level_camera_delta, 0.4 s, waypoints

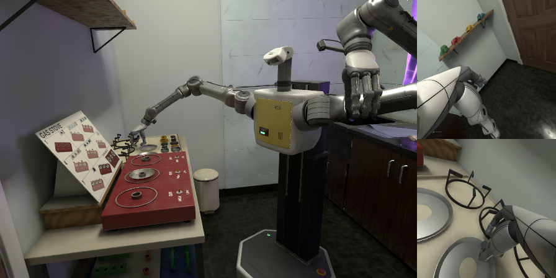R -478 498 1593, 0 100 0, -91 0 -43, 8, tips 17 33 122, 19 68 124, 7 47 80, -11 44 71. L 369 127 662, 0 100 0, 21 0 98, 104, tips 9 10 133, 25 -112 135, 6 -113 135, -11 -113 131. Base. Camera 535, -1 28 96, 100 4 0

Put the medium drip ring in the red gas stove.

R501529500500500500499t500500500i500500500m500500500r500500500 L500500500 B500500500
